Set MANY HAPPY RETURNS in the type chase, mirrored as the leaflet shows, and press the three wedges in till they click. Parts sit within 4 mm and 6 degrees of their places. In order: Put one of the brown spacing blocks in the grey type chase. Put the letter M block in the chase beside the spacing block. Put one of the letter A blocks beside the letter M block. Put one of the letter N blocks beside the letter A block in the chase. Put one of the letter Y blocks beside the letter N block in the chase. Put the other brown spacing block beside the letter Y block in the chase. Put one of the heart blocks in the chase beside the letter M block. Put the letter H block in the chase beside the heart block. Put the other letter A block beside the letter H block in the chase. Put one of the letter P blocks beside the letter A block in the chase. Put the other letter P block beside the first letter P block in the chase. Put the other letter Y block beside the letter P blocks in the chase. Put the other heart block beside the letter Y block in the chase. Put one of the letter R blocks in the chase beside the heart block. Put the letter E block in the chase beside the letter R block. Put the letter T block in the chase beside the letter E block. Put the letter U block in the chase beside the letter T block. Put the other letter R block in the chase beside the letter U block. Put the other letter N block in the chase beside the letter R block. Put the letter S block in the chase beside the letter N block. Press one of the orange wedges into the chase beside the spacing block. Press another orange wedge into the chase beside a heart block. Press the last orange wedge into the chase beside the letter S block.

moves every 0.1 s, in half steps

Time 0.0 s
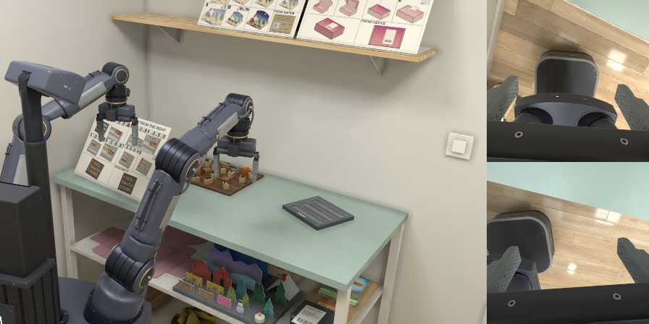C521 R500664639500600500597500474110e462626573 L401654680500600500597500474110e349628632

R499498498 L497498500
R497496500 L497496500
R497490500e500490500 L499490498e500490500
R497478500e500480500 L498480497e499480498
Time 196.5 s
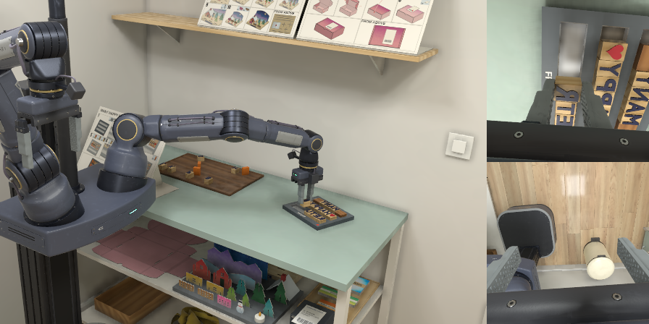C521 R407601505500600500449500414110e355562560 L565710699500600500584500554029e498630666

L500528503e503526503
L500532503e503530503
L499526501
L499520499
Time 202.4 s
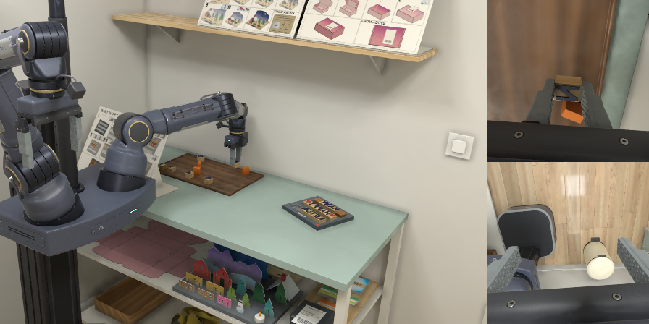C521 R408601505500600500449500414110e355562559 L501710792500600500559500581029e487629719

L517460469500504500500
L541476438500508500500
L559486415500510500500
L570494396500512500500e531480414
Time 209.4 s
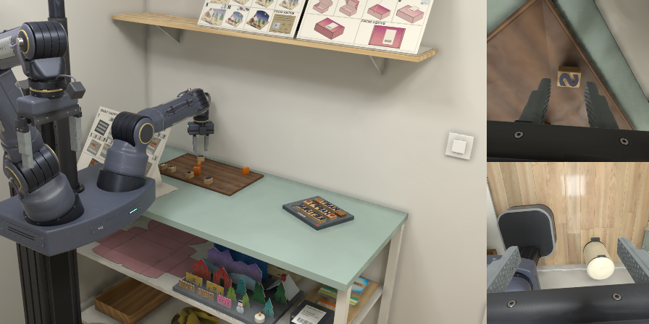C521 R407601505500600500449500414110e355562559 L462710824500600500596500529038e460634748

hold
hold
L500498497
hold
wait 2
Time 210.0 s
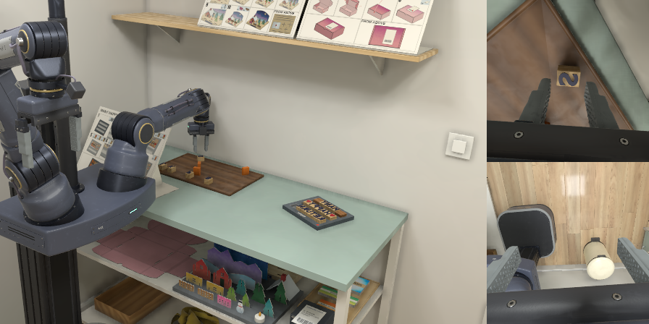C521 R407601505500600500449500414110e355562559 L462710824500600500596500529038e460634747

L499516501e500520500
L499532501500498500500
L499538499
L500526500
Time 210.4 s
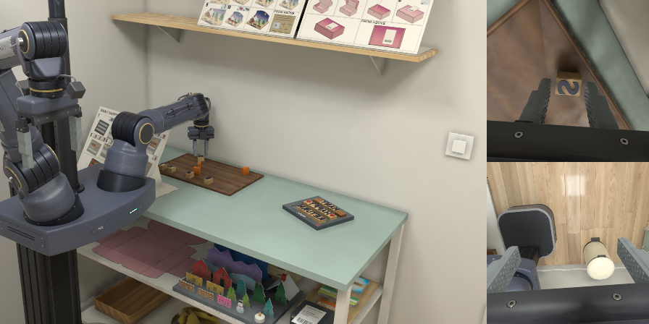C521 R407601505500600500449500414110e355562559 L462716824500600500596500530038e460638748

L500516500
L497510500500500500485
hold
L499502499
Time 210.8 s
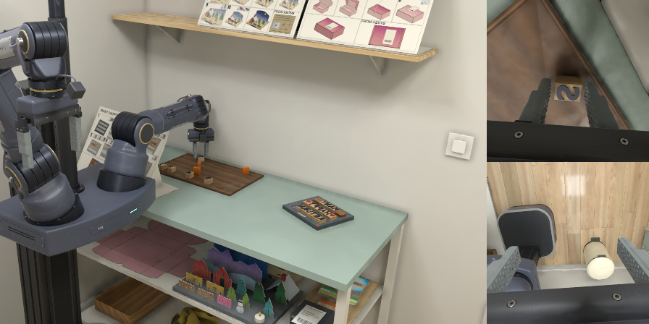C521 R407601505500600500449500414110e355562559 L462719824500600500596500530038e459640748

hold
L499498499
hold
L499496499
L499486499500500500492
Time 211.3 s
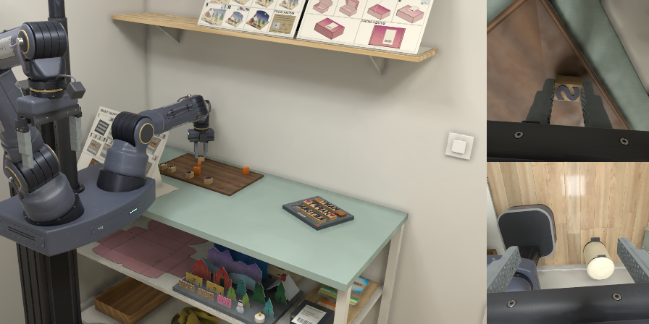C521 R407601505500600500449500414110e355562559 L462718824500600500596500530029e459640748

L499474499
L499458499
L500448497
L509448486
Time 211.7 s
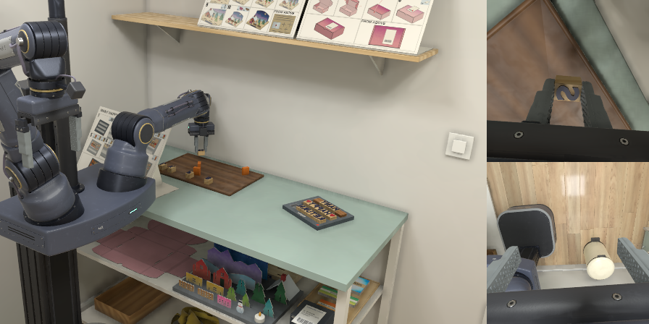C521 R407601505500600500449500414110e355562559 L462710824500600500596500530029e460636748

L523460469500498500500
L549474441500496500500
L568486418500494500500e578458428
L582494401500494500500e582460412
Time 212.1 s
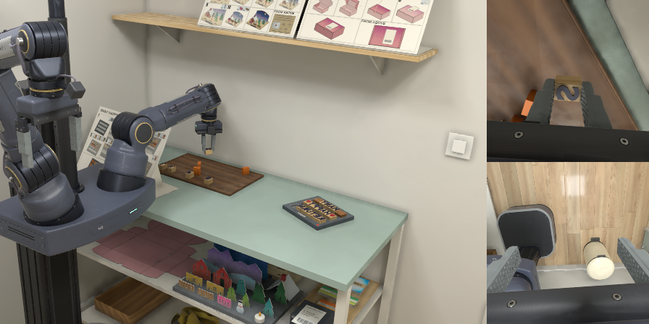C521 R407601505500600500449500414110e355562559 L473706811500600500595500533029e471627738

L587496394500492500500e576464406
L584498397499492501500
L587498394500492500500
L587498394500494500500
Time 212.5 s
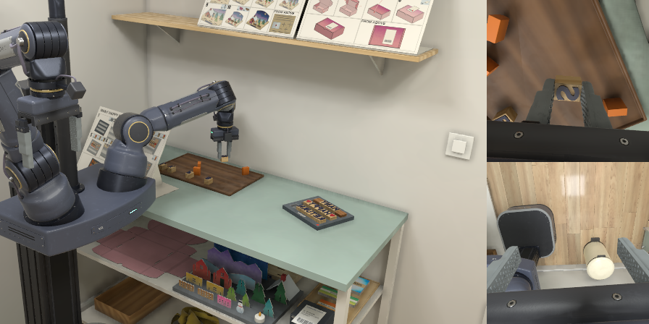C521 R408601505500600500449500414110e355562559 L491706789500600500593500538029e484619719

L587498394500494500500e540478412
L585498398499494501500e534488414
L585500398499492501500e528490414
L585498395500492500500e523490417
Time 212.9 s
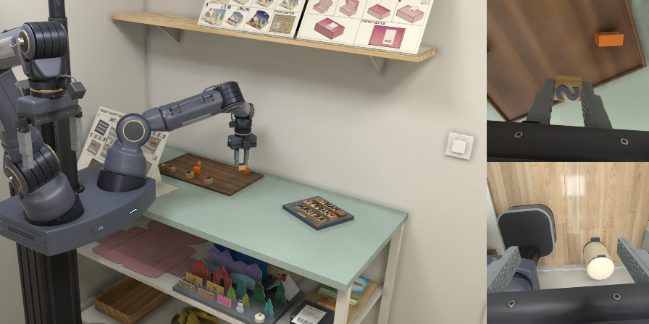C521 R408601505500600500449500414110e355562559 L509706768500600500591500542029e492615701

L584498397500494500500e518494418
L585498395499494499500e515500421
L586498397499494499500e512504427
L586500397500492500500e508508428
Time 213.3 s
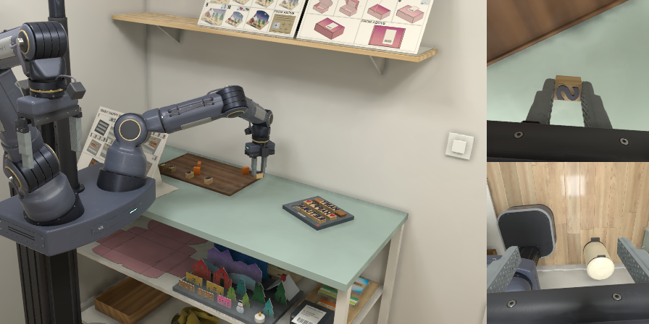C521 R407601505500600500449500414110e355562560 L527706747500600500589500546029e495615685

L588498395500492500500e507514432
L584498397499492499500
L586498397499494499500
L585498398500494500500
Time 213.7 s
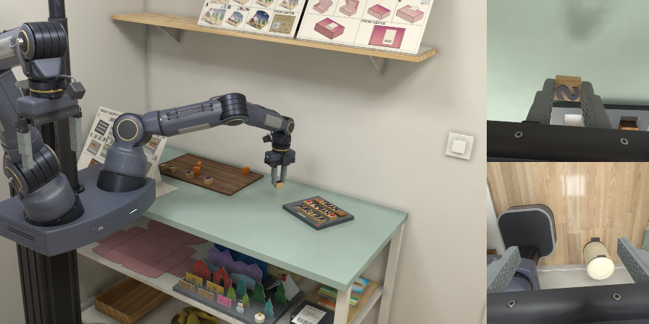C521 R407601505500600500449500414110e355562560 L545706726500600500586500551029e496618673

L582500401500494500500e505532462
L569506416499494499500e505538470
L550514437499496499500e504534485
L532520461
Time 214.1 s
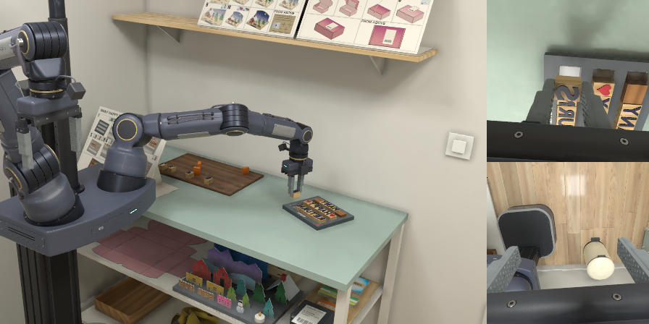C521 R407601505500600500449500414110e355562560 L558708710499600500584500554029e497625667

L516520479
L506514492
hold
L499498501501498499500
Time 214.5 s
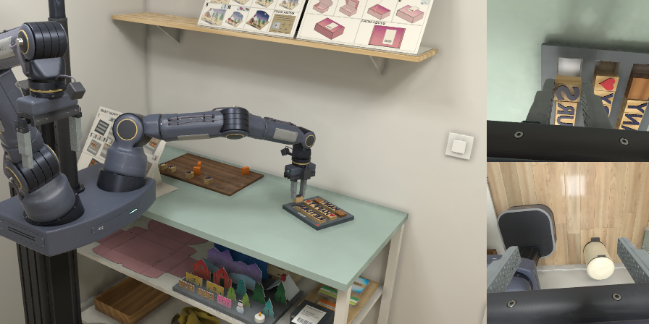C521 R407601505500600500449500414110e355562560 L560710708500600500584500554029e498628667

hold
L499498501500500500500
L497498500
L497500500
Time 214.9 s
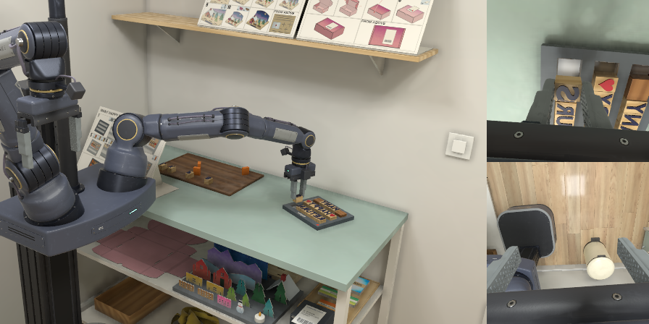C521 R407601505500600500449500414110e355562560 L560710708500600500584500555029e498628667

L500512500
L500526500
L499530501
L499526499
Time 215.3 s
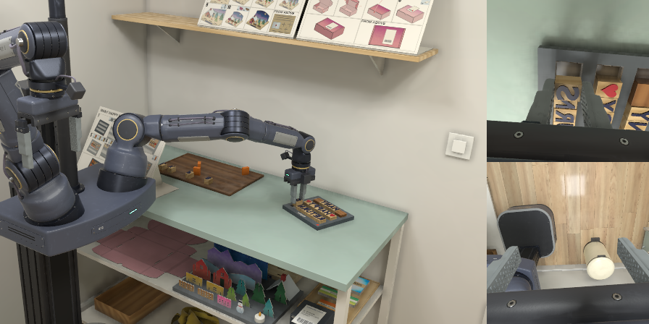C521 R407601505500600500449500414110e355562560 L560715708500600500584500554029e498630667

L499522499
L499514499
L499508499
L500504497500500500510
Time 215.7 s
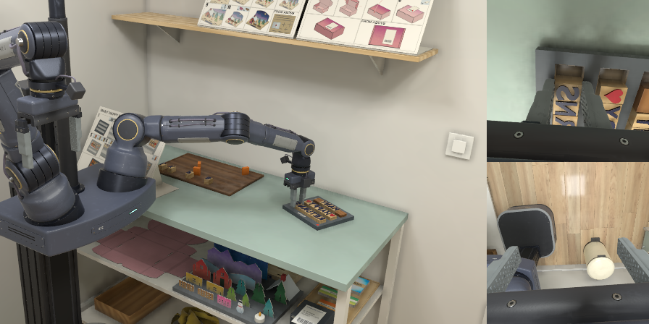C521 R407601505500600500449500414110e355562560 L560718708500600500584500555029e498632668

L499502499500500500509
hold
hold
L500498500
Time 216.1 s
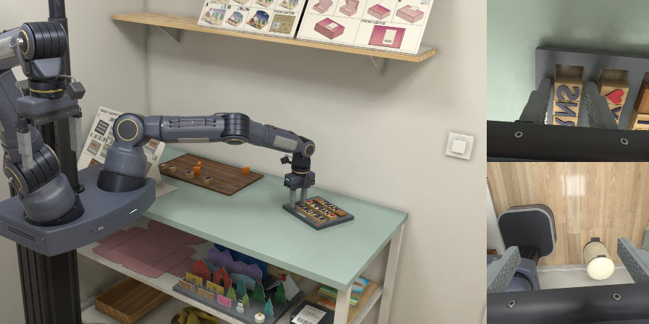C521 R407601505500600500449500414110e355562560 L560719707500600500584500555038e498633668

hold
L499496501
L497488500
L497478500
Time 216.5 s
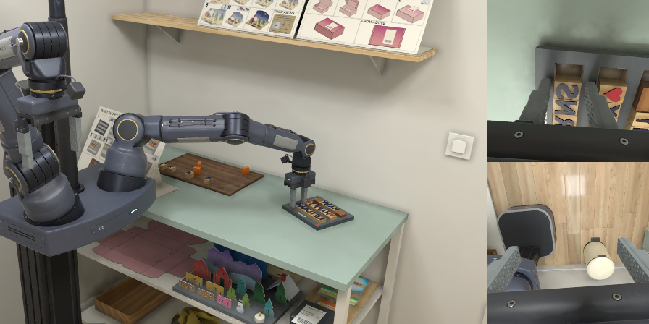C521 R407601505500600500449500414110e355562560 L560717707500600500584500555038e498632668

L497464500
L497456503
L491456514
L478462532
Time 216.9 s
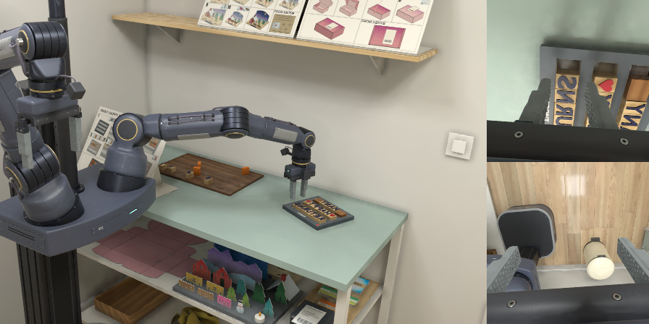C521 R407601505500600500449500414110e355562560 L559710709500600500584500555038e498627667

L461474563e497480514
L445484590
L432494608
L430496612
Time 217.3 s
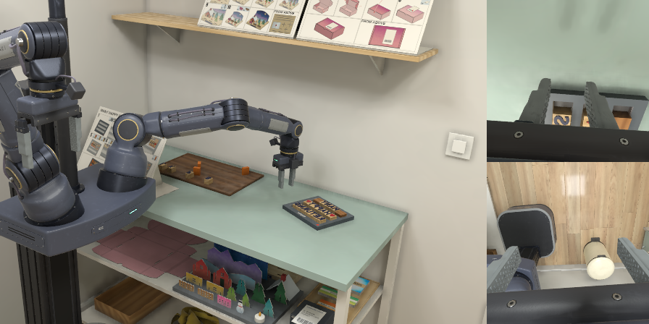C521 R407601505500600500449500414110e355562560 L548707728500600500584500555038e497622673

L429498613
L432498611e496498562
L430498612e495504564
L429498613500502500500e493510571
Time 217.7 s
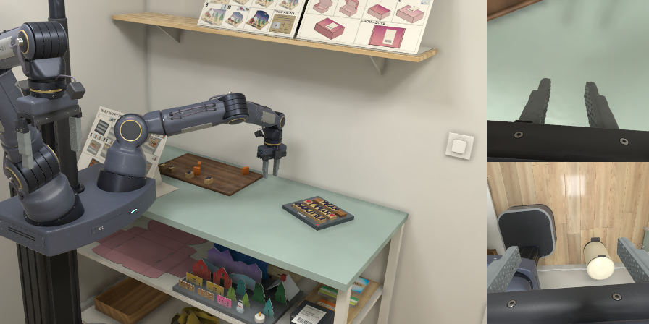C521 R407601505500600500449500414110e355562560 L534707751500600500584500554038e496621686

L430498612
L430498612
L430498612
L433498606
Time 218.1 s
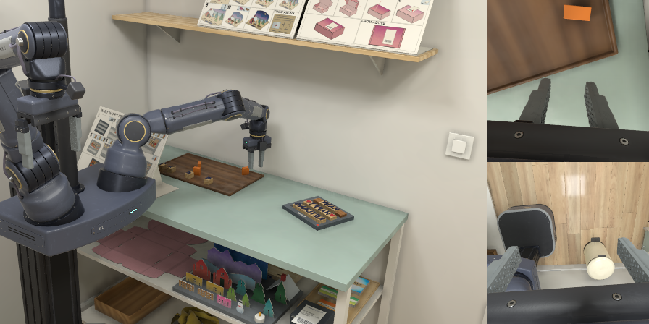C521 R407601505500600500449500414110e355562560 L521707773500600500584500554038e493623703

L442502592
L455504571
L472508541
L483508522e494516514
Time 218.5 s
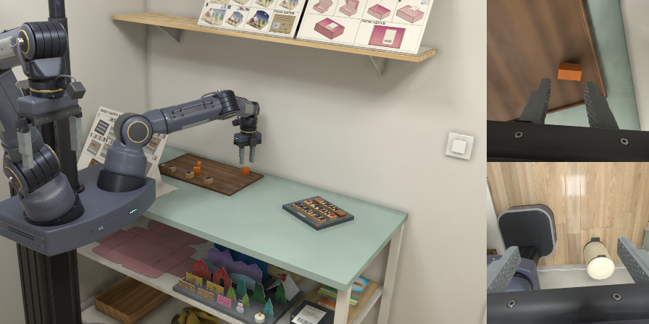C521 R407601505500600500449500414110e355562559 L513708786500600500584501554038e488626716

L491506508
hold
hold
hold
L500512500
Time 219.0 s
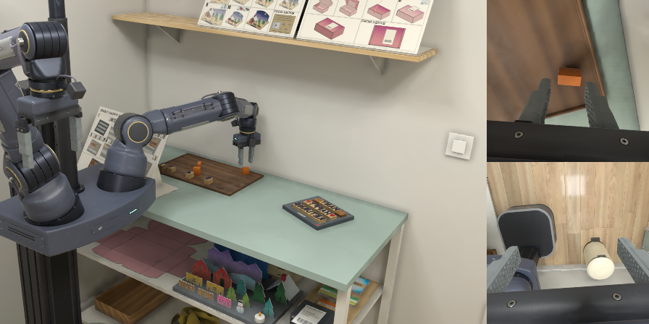C521 R408601505500600500449500414110e355562559 L512709787500600500584500554038e488628716

L500524503
L497528503
L497520503
L497512500
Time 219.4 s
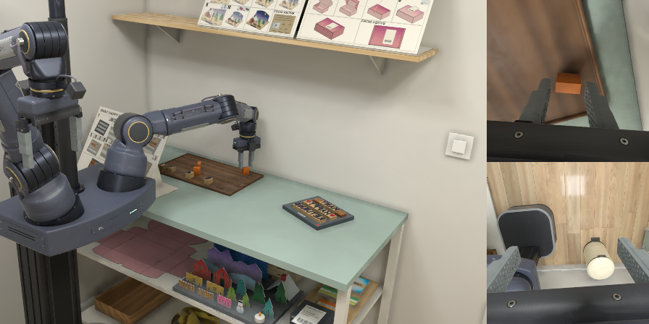C521 R408601505500600500449500414110e355562559 L512714788500600500584500554038e488631717

L499506499
L499502499
L499502499501500499480
L497500500
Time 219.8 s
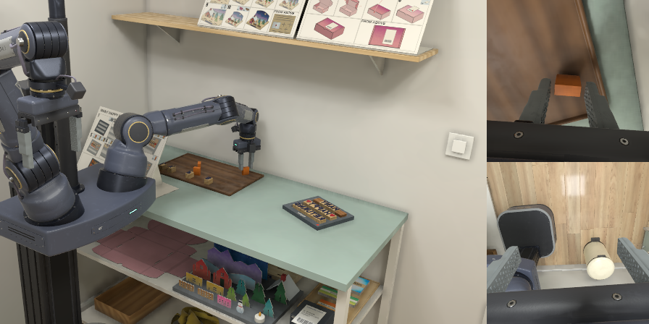C521 R408601505500600500449500414110e355562559 L512715788500600500584500554038e488632717

L497498500500500500500
hold
hold
hold
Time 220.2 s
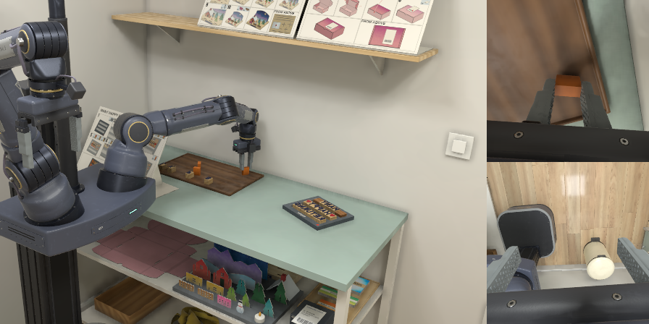C521 R408601505500600500449500414110e355562559 L512715788500600500584500554028e488632717

L497496500
L497488500
L497474500
L499456499
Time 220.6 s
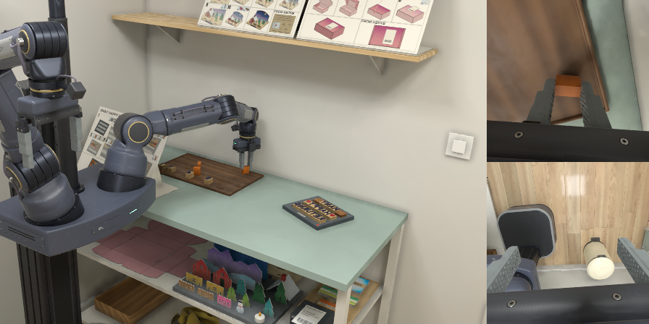C521 R408601505500600500449500414110e355562559 L512713788500600500584500554028e488630717

L500446497
L509448489
L520462475
L543476450e519490456
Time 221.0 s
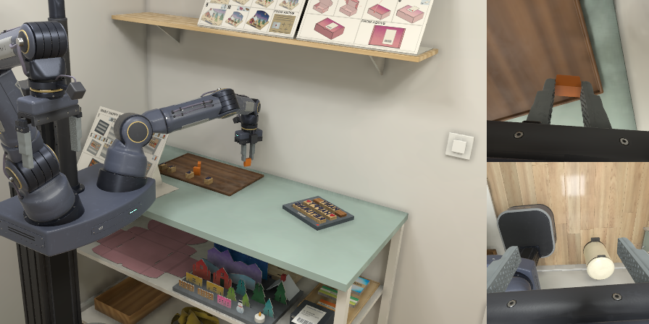C521 R407601505500600500449500414110e355562559 L514704785500600500584500554028e488625715

L565484426
L576494412
L579496409
L581498408
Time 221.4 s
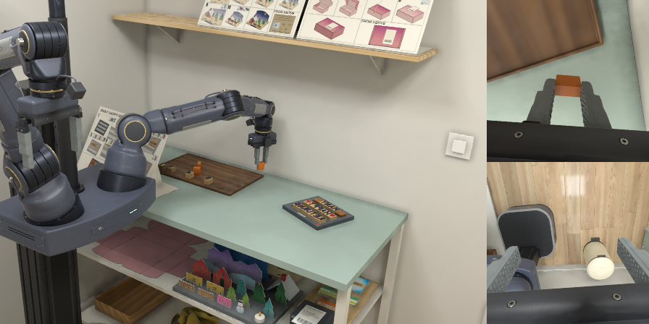C521 R408601505500600500449500414110e355562559 L529702769500600500584500554028e493623703

L581498411
L581498411499498499500e515516455
L579498409e515522458
L566496425
